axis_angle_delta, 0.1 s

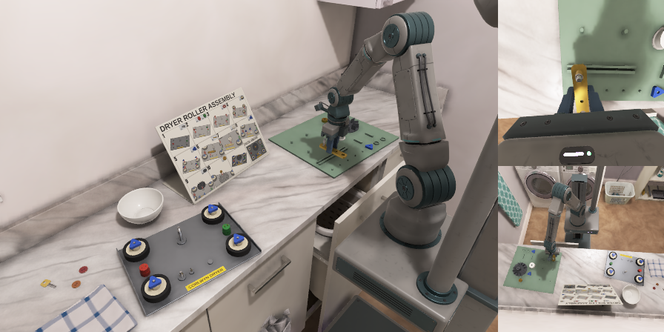R 457 -184 88, 5 -2 -100, 2 -100 2, 25. Base. Camera -138 803 821, 60 -55 -59, -70 -72 -4

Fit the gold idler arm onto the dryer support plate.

position: -0.2 5.8 0.0; rotation: 0.08 0.04 -1.00 8.5; gripper: 0.0
base: 0.0 0.0 0.0
